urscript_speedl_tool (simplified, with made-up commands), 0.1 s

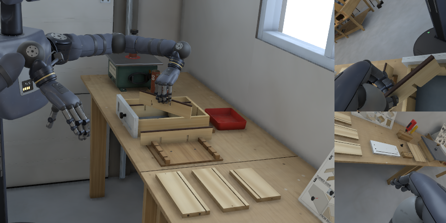R -237 523 1219, 0 100 0, 92 0 -39, 96, tips 15 -12 123, 21 106 124, 4 106 125, -13 107 122, -28 104 102. L 22 646 1871, 0 100 0, 56 0 83, 2, tips 15 -36 124, 21 -54 125, 4 -53 125, -12 -53 121, -27 -51 109. Camera 799, 2 35 94, 100 -7 0

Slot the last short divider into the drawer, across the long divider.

right: speedl(in_tool([0.000, 0.000, 0.000, 0.00, 0.00, 0.00]), a=5)
right: rq_move(0)
right: set_thumb([0.000, 0.000, 0.000])
right: set_index([0.000, 0.000, 0.000])
right: set_middle([0.000, 0.000, 0.000])
right: set_ring([0.000, 0.000, 0.000])
right: set_little([0.000, 0.000, 0.000])
left: speedl(in_tool([0.232, 0.082, 0.003, -0.02, 0.02, 1.38]), a=5)
left: rq_move(255)
left: set_thumb([0.000, 0.000, 0.000])
left: set_index([0.000, 0.000, 0.000])
left: set_middle([0.000, 0.000, 0.000])
left: set_ring([0.000, 0.000, 0.000])
left: set_little([0.000, 0.000, 0.000])
